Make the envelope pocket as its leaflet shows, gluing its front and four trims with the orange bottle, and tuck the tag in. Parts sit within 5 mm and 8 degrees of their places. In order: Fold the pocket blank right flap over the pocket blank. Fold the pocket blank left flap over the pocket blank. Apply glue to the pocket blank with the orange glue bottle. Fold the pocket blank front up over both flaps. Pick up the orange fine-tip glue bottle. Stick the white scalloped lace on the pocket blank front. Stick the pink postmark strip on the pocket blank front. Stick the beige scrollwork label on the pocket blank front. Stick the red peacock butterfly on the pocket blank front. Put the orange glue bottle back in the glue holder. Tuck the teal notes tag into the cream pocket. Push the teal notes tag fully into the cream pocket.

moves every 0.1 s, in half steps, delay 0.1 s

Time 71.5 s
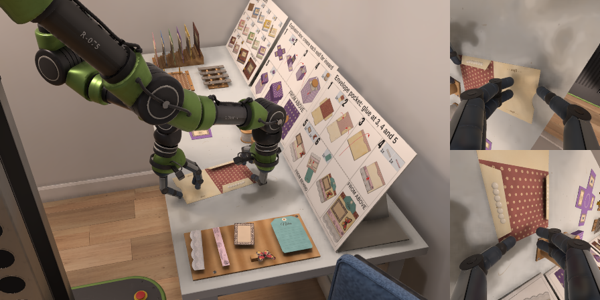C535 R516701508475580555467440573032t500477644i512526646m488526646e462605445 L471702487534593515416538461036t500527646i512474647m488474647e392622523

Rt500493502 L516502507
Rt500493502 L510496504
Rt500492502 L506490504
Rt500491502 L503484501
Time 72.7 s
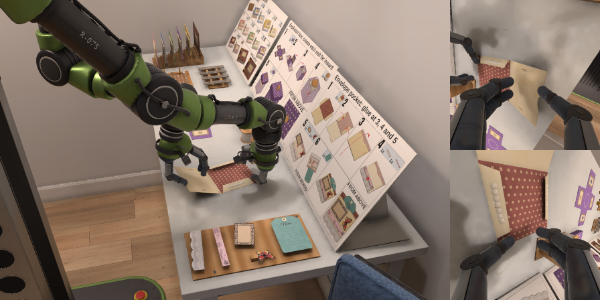C535 R516701508476580555467440573034t500475645i512526646m488526646e462605445 L476689490534593515416537461038t500529646i512474647m488474647e393622522

L527460513t500494499
Rt500487502 L513468512501500497500
L493474514502500495500
Rt500486502 L463492515503500492500t500496499
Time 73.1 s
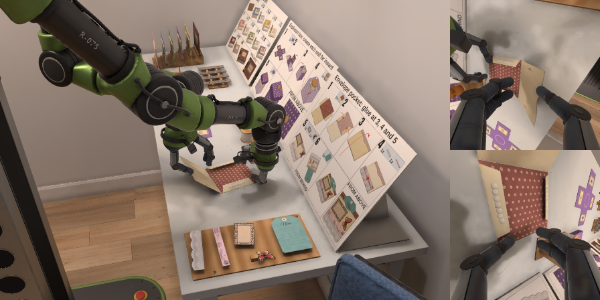C535 R516701508475580555467440573034t500475645i512526646m488526646e462606445 L478683492535592515416538461034t500525645i512474647m488474647e394622522

L441510519504500490500t500500499
Rt500485502 L429532526506500489500t500503501
Rt500485502 L430548535506500487500
Rt500485502 L431558538506500487500
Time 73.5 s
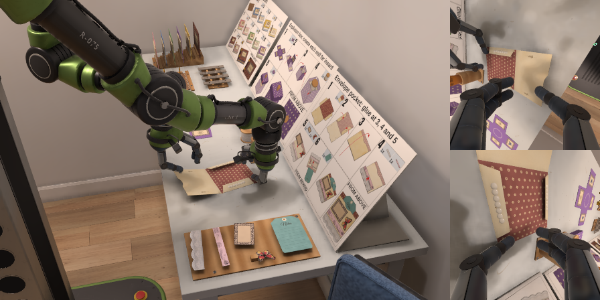C535 R516701508476580555467440573035t500474645i512526646m488526646e462606445 L468687496541589518419545463035t500526645i512474647m488474647e381621528

Rt500485502 L436560539506500487500t500501500
L454542525
Rt500484502
L494504502
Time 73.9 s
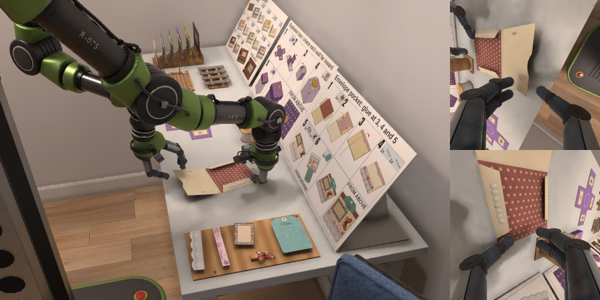C535 R516701508476580555467440573035t500474645i512526646m488526646e462606445 L459695501546587520421550464036t500527646i512474647m488474647e372618533

hold
Rt500484502
hold
hold
hold
Rt500483502 L501500497
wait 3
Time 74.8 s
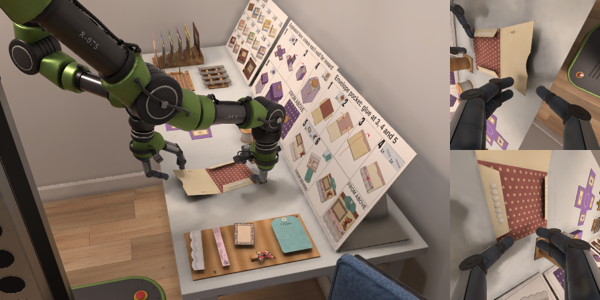C535 R516701508476580555467440573036t500474645i512526646m488526646e462606445 L459695501546587520421550464036t500527645i512474647m488474647e372618533

L509518505
L516534513
Rt500482502 L527534519
L533518519
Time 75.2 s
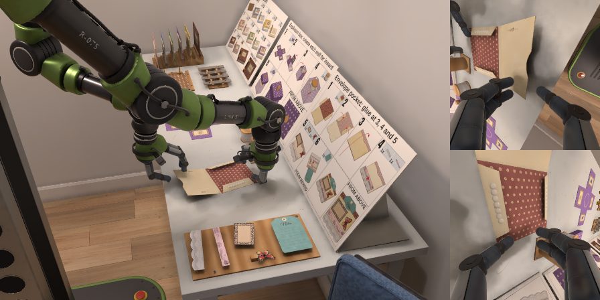C535 R516701508476580555467440573036t500473645i512526646m488526646e462606445 L461700503546587520421550464036t500527645i512474647m488474647e374619531

L536496516
L533478513
L533458513
L533446513
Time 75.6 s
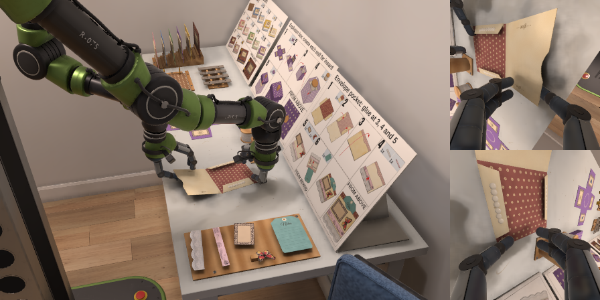C535 R516700508476580555467440573036t500473645i512526646m488526646e462606445 L468697506546587520421550464036t500527645i512474647m488474647e377620528

L539440517
Rt500482502 L547440520
L559444524502500499500
L565452528
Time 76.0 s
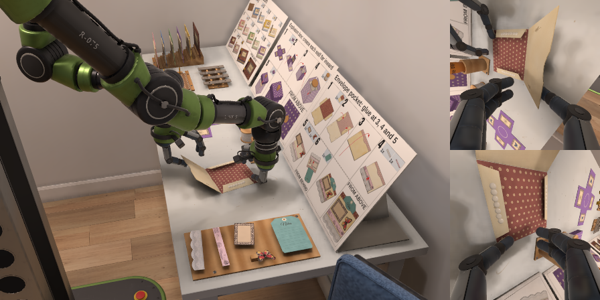C535 R516700508476580555467440573036t500473645i512526646m488526646e462606445 L475687510546587520421550464036t500527646i512474647m488474647e381621525

L570464530
L573476531
Rt500481502 L575492532
L575504532
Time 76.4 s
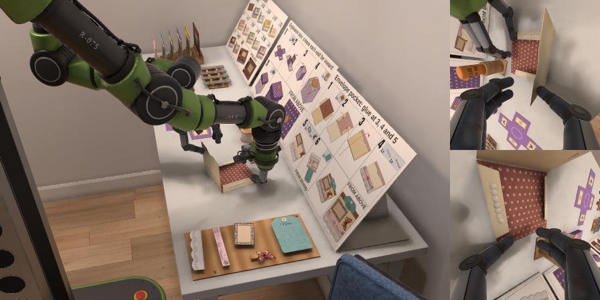C535 R516700508476580555467440573036t500473645i512526646m488526646e462606445 L488682515546587520421550464036t500527646i512474647m488474647e391622522

R496508495 L572520529
L565530528
R496506495 L557538525
R496504495 L547538520
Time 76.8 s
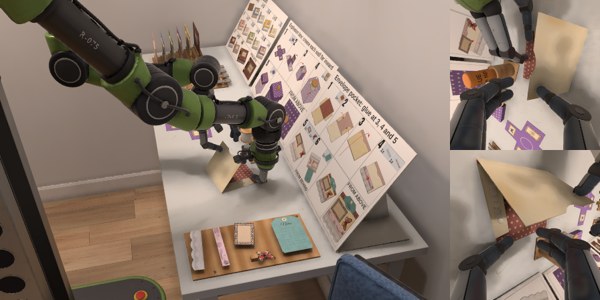C535 R516700509475580555467440573036t500473645i512526646m488526646e462606445 L500687521546587520421550464036t500527646i512474647m488474647e403622521

R496498495 L530528512
R500492494 L515516505
R513486484 L512522504
R529478471500502500500t500487501 L515532505
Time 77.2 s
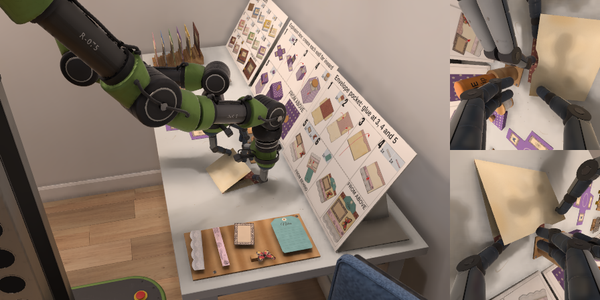C535 R517699508475580555467440573044t500465647i512526646m488526646e461606444 L505691523546587520421550464036t500527645i512474647m488474647e407621521

R538470444t500492500 L516540507
R537462421t500499500 L513536506
R524456398t500512499 L508530503
R512454396t500514498 L503524501
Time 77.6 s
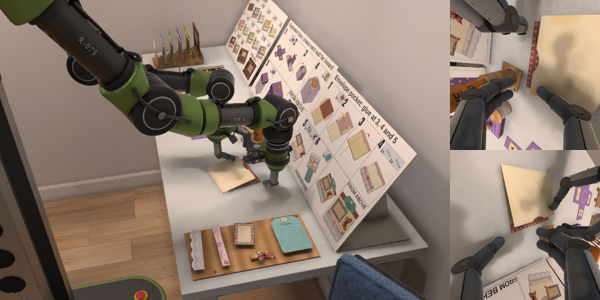C535 R523693496476580555468440573048t500461647i512526646m488526646e460610437 L508698524546587521421550464036t500527645i512474647m488474647e411621521

R502468424t500512498 L500522500
R498482462t500506499 L497518499
L500514500
hold
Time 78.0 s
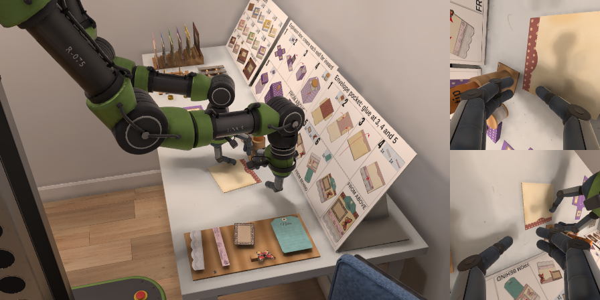C535 R524689486476580555467440573037t500472645i512526646m488526646e456613432 L507701524546586521421550464034t500525645i512474647m488474647e413620521

Lt500503501
Lt500504502
Lt500505502
Lt500506502
Lt500507502
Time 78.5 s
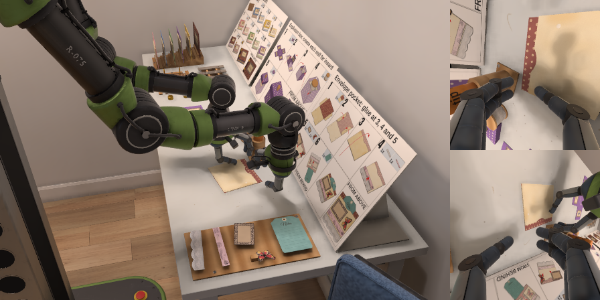C535 R524689486476580555467440573037t500472645i512526646m488526646e456612432 L508701524546587520421550464033t500524645i512474647m488474647e413620521

hold
Lt500508502
hold
Lt500509502
hold
Lt500510502
Lt500510502
Lt500511502
hold
Lt500511502
Lt500511502
Lt500512502
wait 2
L496506500t500512502
L496502500
L496498500
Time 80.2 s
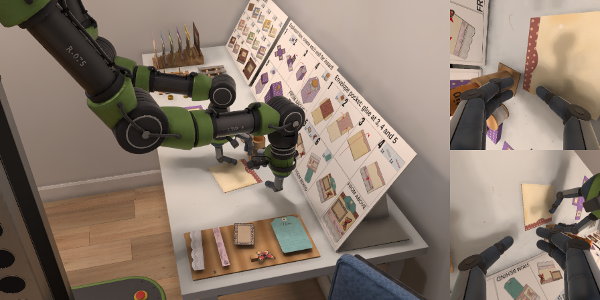C535 R524689486476580555467440573037t500472645i512526646m488526646e456612432 L508701524546586521421550464036t500526645i512474647m488474647e413620521

L495488498t500512502
L493478499t500511502
L495462498
L497450499t500501501
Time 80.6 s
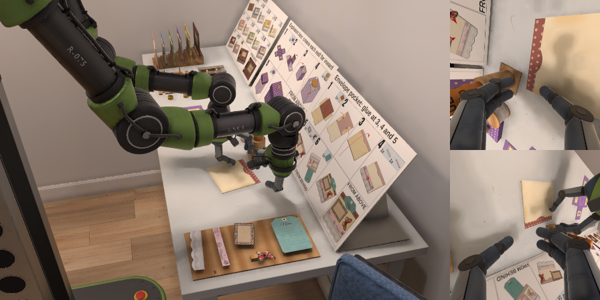C535 R524689487476580555467440573037t500472645i512526646m488526646e456613432 L508698524546587521421550464046t500537647i512474647m488474647e412621521

L498460501t500492499
L498478501t500490498
hold
Lt500496499
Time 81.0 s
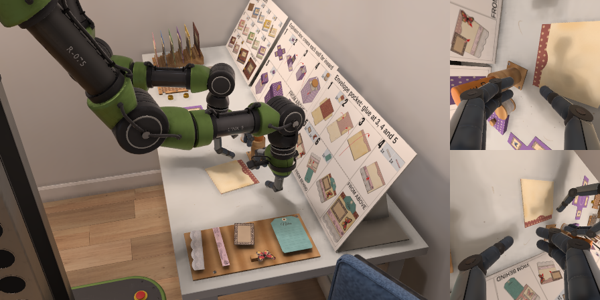C535 R524689487476580555467440573037t500472645i512526646m488526646e456613432 L507692524546586521421550464039t500530646i512474647m488474647e410621521

hold
R497498503501496497500 L494498500
R490490517502480488500 L465484510
R482484535503460480500 L434472524
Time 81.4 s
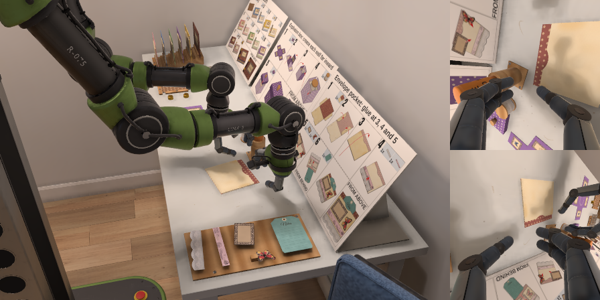C535 R524689487475580554464440572037t500472645i512526646m488526646e456613432 L506692524546586521421550464037t500527646i512474647m488474647e409621521

R474484549501448471500 L417462546
R472488554503442469500 L425464565
R473496556504442468500 L455476582
R475504555504442468500 L493492591
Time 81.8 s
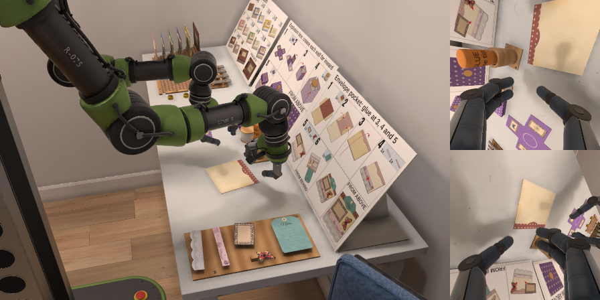C535 R519686496473584547433449553037t500472645i512526646m488526646e451614434 L494686534546586520421550464037t500527646i512474647m488474647e396622521

R476512553504442468500 L537510587
R476514553504442468500 L561520572
R476518553504442468500 L553516546
R474524553504442468500
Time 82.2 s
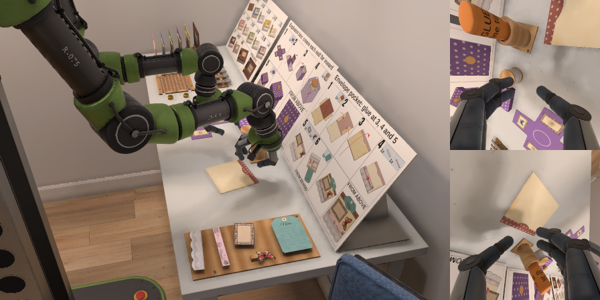C535 R515689506474588539410463524037t500472645i512526646m488526646e447615435 L502688548546587520421550464037t500527646i512474647m488474647e406621524

R470534553504442468500
R470538549503446471500
R479528534503464480500
R491514516502482488500
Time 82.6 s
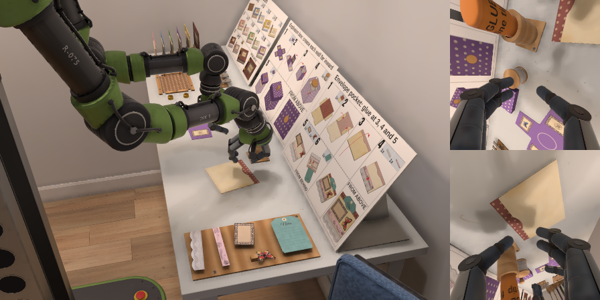C535 R510695514478592533403479492037t500472645i512526646m488526646e445615438 L502688548546586521421550464037t500527646i512474647m488474647e406621524

hold
hold
hold
hold
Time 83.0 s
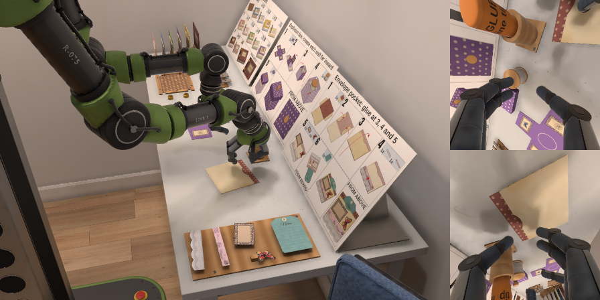C535 R511696515478592533402481490037t500472645i512526646m488526646e445615438 L502688548546586521421550464037t500527646i512474647m488474647e407621524

hold
hold
L497498499
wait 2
R499518498
R497534497
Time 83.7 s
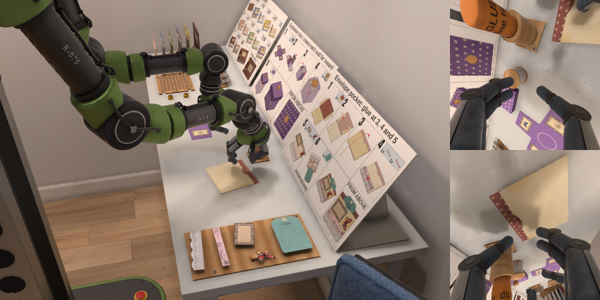C535 R511697515479592533402481490037t500472645i512526646m488526646e445615438 L502688548546586521421550464037t500527646i512474647m488474647e406621524

R496540495
R494530496500502500500
R489518494
R479508491
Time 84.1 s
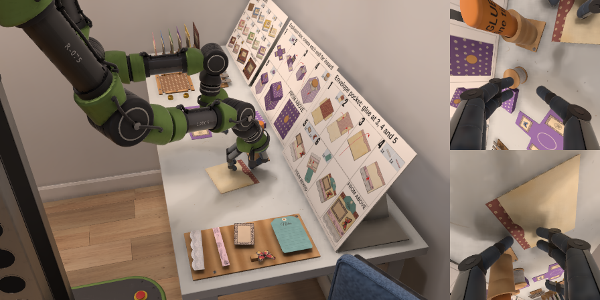C535 R510703514478592533402480491037t500472645i512526646m488526646e447614439 L502688548546586521421550464037t500527646i512474647m488474647e406621524

R473502487
R469502487
R465502484
R461502483
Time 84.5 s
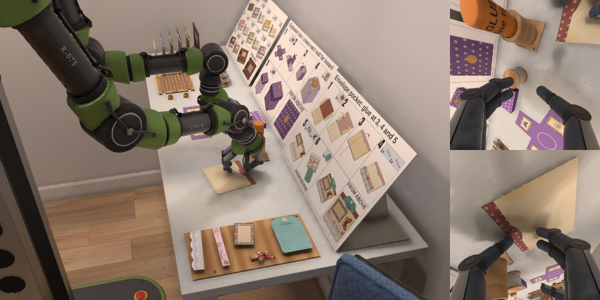C535 R506703512479592533402481491037t500472645i512526646m488526646e442616436 L502688548546586521421550464037t500527646i512474647m488474647e406621524

R456502481
R453502480
R453502480
R453502480
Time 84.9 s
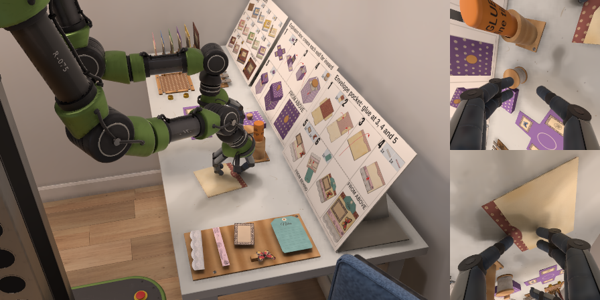C535 R499703509479592533402481491037t500473645i512526646m488526646e436619431 L502688548546586521421550464037t500527646i512474647m488474647e406621524

R457502483
R461502483
R469502487t500501500
R476502488t500501501
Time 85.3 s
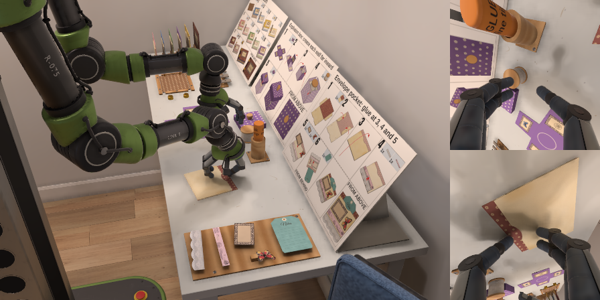C535 R492703507479592533402481491036t500473645i512526646m488526646e431620426 L502688548546586521421550464037t500527646i512474647m488474647e407621524

R479502491
R482502492
hold
R491502495
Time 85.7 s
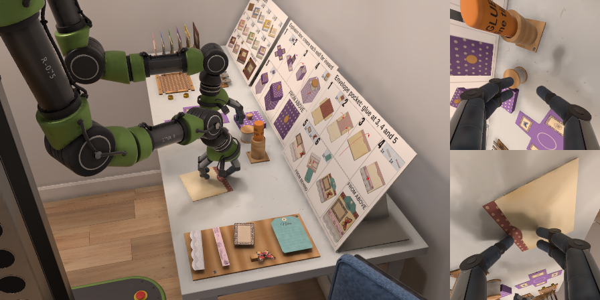C535 R490702506479592533402481491036t500473646i512526646m488526646e429621425 L502688548546586521421550464037t500527646i512474647m488474647e407621524

R500494500
R507484501
R512460504
R510444503t500499499
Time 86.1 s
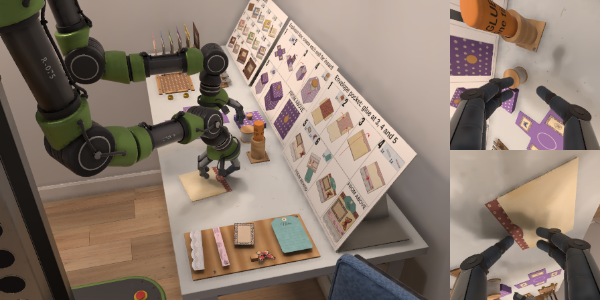C535 R491700506479592533402481491036t500473646i512526646m488526646e430621425 L502688548546586521421550464037t500527646i512474647m488474647e407621524

R505452502
R500474500
hold
hold
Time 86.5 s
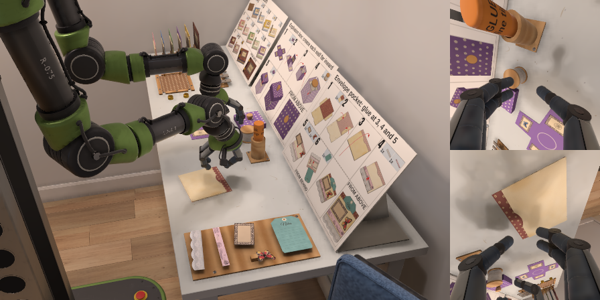C535 R492694506479592533402480491037t500472645i512526646m488526646e429621424 L502688548546586521421550464037t500527646i512474647m488474647e406621524

hold
Rt500498501i500502501m500502501
Rt500486504i500514504m500514504
Rt500472504i500526504m500526504
Rt500463501i500539500m500539500
Rt500468497i500535497m500535497
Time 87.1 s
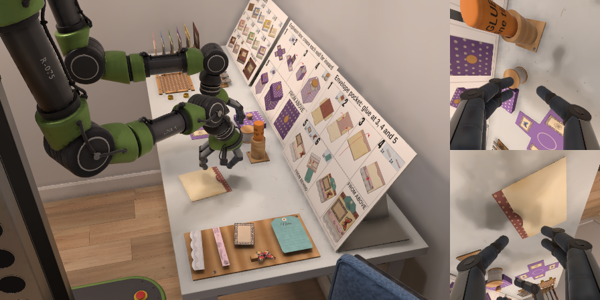C535 R492694506479592533402480491076t500452650i512545651m488545651e429621424 L502688548546586521421550464037t500527646i512474647m488474647e406621524

Rt500479496i500522496m500522496
Rt500490497
hold
hold
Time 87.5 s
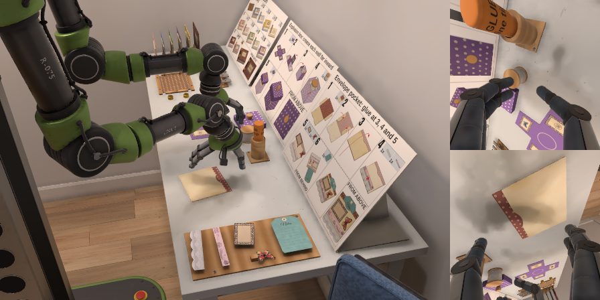C535 R492694506479592533402480491126t500426646i512573647m488573647e429621424 L502688548546586521421550464037t500527646i512474647m488474647e407621524

R491476462497498497500t500508500i500492500m500492500 L510458487491482506500
R486456426491498493500t500512500i500488500m500488500 L523420478485464510500
R479448394486498491500t500511499i500490499m500490499 L535398469478448511500
R475454383485498489500t500510499i500491499m500491499 L536408466478444509500
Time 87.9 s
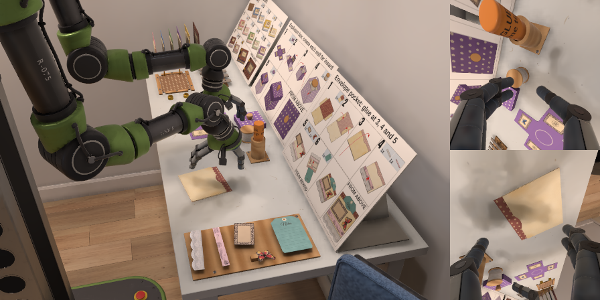C535 R491690499481593530402483491112t500435646i512564647m488564647e423622417 L504680546540589521425545452037t500527646i512474647m488474647e412620525

R475468379483496490500t500511499i500490499m500490499 L536424466474442506500
R474480377483496490500t500512500i500488500m500488500 L537440468474440504500
R474492377483496490500t500512500i500488500m500488500 L536452471471442509500
R474502377483496490500t500513495i500487496m500487496 L538462470470444516500
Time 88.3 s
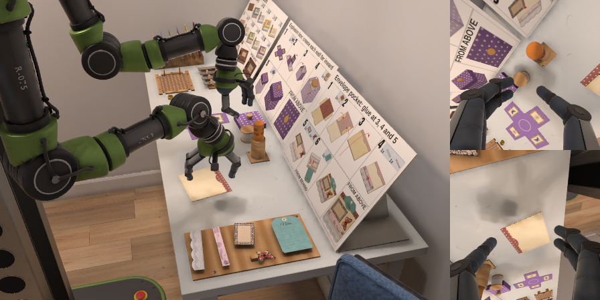C535 R487684478487597521401488490086t500448645i512551646m488551646e411621406 L511668541529593520447533422037t500527646i512474647m488474647e421618526

R474510377483496490500t500512490i500488491m500488491 L538474470471448525500
R474518377483498490500t500513485i500486485m500486485 L539486469471450531500
R475528379483498490500t500512489i500489488m500489488 L539508469471450531500
R475540383482498488500t500511493i500490493m500490493 L536522471474450526500
